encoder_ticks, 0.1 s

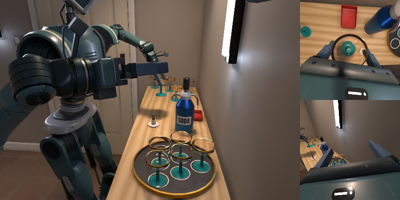R joints -7 58 45 108 -55 66 -59, 418 -396 480, 68 73 -7, 71 -64 28, 110. L joints 57 102 -71 138 -112 56 39, 348 366 229, 43 -3 -90, -10 -99 -1, 89. Torso joints 484. Base. Camera 517 -821 588, -19 91 -37, 98 20 -1
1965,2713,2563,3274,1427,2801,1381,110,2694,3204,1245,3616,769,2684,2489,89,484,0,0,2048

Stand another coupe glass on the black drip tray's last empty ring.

1965,2712,2563,3274,1428,2801,1381,110,2704,3084,1290,3638,753,2780,2519,84,484,0,0,2048
